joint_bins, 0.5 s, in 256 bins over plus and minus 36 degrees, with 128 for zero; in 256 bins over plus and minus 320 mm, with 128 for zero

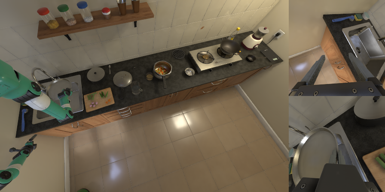R joints 10 -19 101 -1 -38 46, 325 -259 324, 68 -13 -72, -63 -61 -48, 5. L joints 6 -61 108 3 -6 -140, 58 204 318, 65 6 -76, 59 -67 45, 80. Torso joints 558. Base. Camera -601 -506 1389, 31 -26 -91, -64 -77 0

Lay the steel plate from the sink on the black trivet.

190 102 167 126 115 133 0 128 128 128 128 128 128 255 128 128 128 128
